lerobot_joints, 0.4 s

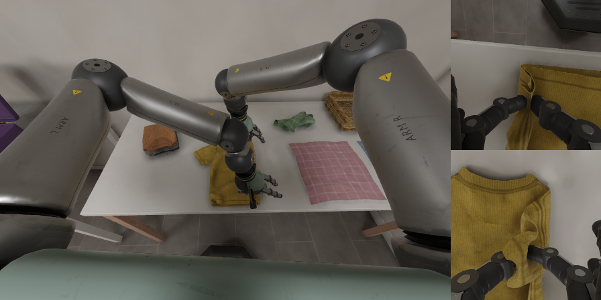R joints 109 -2 -128 76 -69 21 -117, 593 -59 79, 6 -22 -97, 20 -95 23, 0, tips 0 -11 143, 23 78 145, 0 6 144, -23 78 145. L joints 96 10 -107 117 -56 -8 107, 369 -94 52, 2 -31 -95, -4 95 -31, 1, tips 0 12 144, 23 -84 143, 0 -6 144, -23 -77 145. Torso joints 689. Base. Camera 131 4 609, 61 3 -79, 4 -100 0
{"right_j1.pos": 109.2, "right_j2.pos": -2.1, "right_j3.pos": -127.9, "right_j4.pos": 76.0, "right_j5.pos": -68.8, "right_j6.pos": 20.9, "right_j7.pos": -117.0, "right_grip.pos": 0, "right_thumb_x.pos": 0.0, "right_thumb_y.pos": -11.0, "right_thumb_z.pos": 143.4, "right_index_x.pos": 23.0, "right_index_y.pos": 78.2, "right_index_z.pos": 145.3, "right_middle_x.pos": 0.0, "right_middle_y.pos": 6.2, "right_middle_z.pos": 144.3, "right_ring_x.pos": -23.0, "right_ring_y.pos": 78.0, "right_ring_z.pos": 144.8, "left_j1.pos": 96.3, "left_j2.pos": 9.6, "left_j3.pos": -107.2, "left_j4.pos": 117.0, "left_j5.pos": -55.7, "left_j6.pos": -7.6, "left_j7.pos": 107.0, "left_grip.pos": 0, "left_thumb_x.pos": 0.0, "left_thumb_y.pos": 12.0, "left_thumb_z.pos": 144.1, "left_index_x.pos": 23.0, "left_index_y.pos": -84.1, "left_index_z.pos": 143.0, "left_middle_x.pos": 0.0, "left_middle_y.pos": -6.2, "left_middle_z.pos": 144.1, "left_ring_x.pos": -23.0, "left_ring_y.pos": -77.4, "left_ring_z.pos": 145.0, "t1.pos": 689.4, "forward.pos": 0.0, "left.pos": 0.0, "turn_left.pos": 0.0}

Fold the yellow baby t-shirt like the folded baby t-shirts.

{"right_j1.pos": 105.9, "right_j2.pos": -8.3, "right_j3.pos": -130.2, "right_j4.pos": 72.4, "right_j5.pos": -67.7, "right_j6.pos": 18.2, "right_j7.pos": -123.2, "right_grip.pos": 0, "right_thumb_x.pos": 0.0, "right_thumb_y.pos": -4.0, "right_thumb_z.pos": 140.6, "right_index_x.pos": 23.0, "right_index_y.pos": 78.1, "right_index_z.pos": 145.4, "right_middle_x.pos": 0.0, "right_middle_y.pos": -4.3, "right_middle_z.pos": 139.6, "right_ring_x.pos": -23.0, "right_ring_y.pos": 78.2, "right_ring_z.pos": 144.6, "left_j1.pos": 92.9, "left_j2.pos": 16.0, "left_j3.pos": -109.1, "left_j4.pos": 120.0, "left_j5.pos": -50.1, "left_j6.pos": -12.1, "left_j7.pos": 101.1, "left_grip.pos": 0, "left_thumb_x.pos": 0.0, "left_thumb_y.pos": 3.3, "left_thumb_z.pos": 140.4, "left_index_x.pos": 23.0, "left_index_y.pos": -89.2, "left_index_z.pos": 140.2, "left_middle_x.pos": 0.0, "left_middle_y.pos": 4.0, "left_middle_z.pos": 139.8, "left_ring_x.pos": -23.0, "left_ring_y.pos": -77.5, "left_ring_z.pos": 144.9, "t1.pos": 691.8, "forward.pos": 0.2, "left.pos": 0.2, "turn_left.pos": 0.0}
